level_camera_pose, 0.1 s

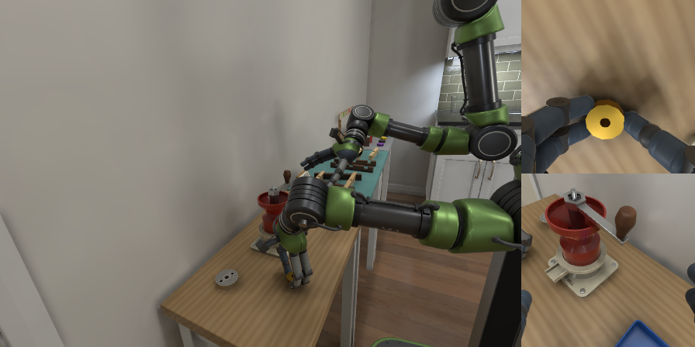R 150 285 736, -80 57 -16, -28 -13 95, 126, tips 0 -75 146, 12 74 147, -12 74 147. L 40 442 492, 0 100 0, -41 0 91, 23, tips 0 20 145, 12 -20 146, -12 -21 146. Camera 462, -3 34 94, 100 8 0
R537571434420557484472487595126t500500500i500500500m500500500 L510611373500600500459500591023t500500500i500500500m500500500

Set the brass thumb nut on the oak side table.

R537571434419557485472487595126 L510611373500600500459500591008t500486495i500512496m500511496
